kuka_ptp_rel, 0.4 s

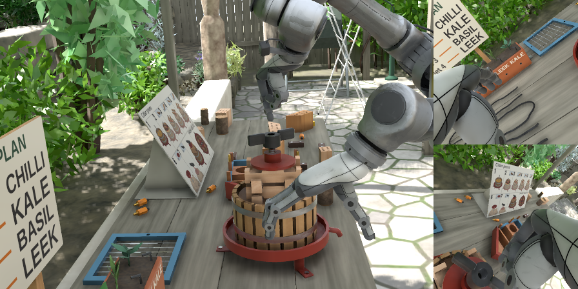R joints 129 21 -107 69 -67 104 -47, 574 42 316, 0 0 -100, 27 -96 0, 0, tips 23 53 89, 18 59 136, 6 48 88, -11 44 82. L joints 83 99 -87 127 74 -43 42, 587 389 203, 3 -1 -100, -96 27 -3, 104, tips 7 27 126, 25 -129 125, 7 -129 125, -12 -129 121. Torso joints 659. Base. Camera 833 1143 602, -11 -95 -29, -99 14 -7

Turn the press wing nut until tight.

R: PTP_REL {A1 -0.16, A2 0.65, A3 -0.05, A4 1.08, A5 -0.17, A6 -0.38, A7 0.42}
R: SET_thumb({thumb_x 0.4, thumb_y -2.0, thumb_z -1.0})
R: SET_index({index_x 0.3, index_y -3.7, index_z -0.6})
R: SET_middle({middle_x -0.1, middle_y 0.5, middle_z -4.4})
R: SET_ring({ring_x 0.1, ring_y 0.7, ring_z -3.1})
